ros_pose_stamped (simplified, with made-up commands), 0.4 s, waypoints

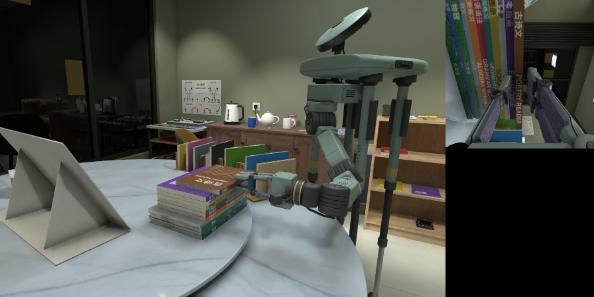R 806 295 118, 54 -84 0, 0 0 100, 24. Base. Camera 1203 956 379, -44 -88 -21, -90 45 1
pose: {position: {x: 0.8060, y: 0.2946, z: 0.1184}, orientation: {x: 0.680, y: 0.197, z: 0.198, w: 0.678}}
gripper: {position: 0.0238}
base: {forward: 0.0000, left: 0.0000, turn_left: 0.000}

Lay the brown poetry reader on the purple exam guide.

pose: {position: {x: 0.8016, y: 0.2997, z: 0.1341}, orientation: {x: 0.706, y: 0.206, z: 0.188, w: 0.651}}
base: {forward: 0.0000, left: 0.0002, turn_left: 0.000}
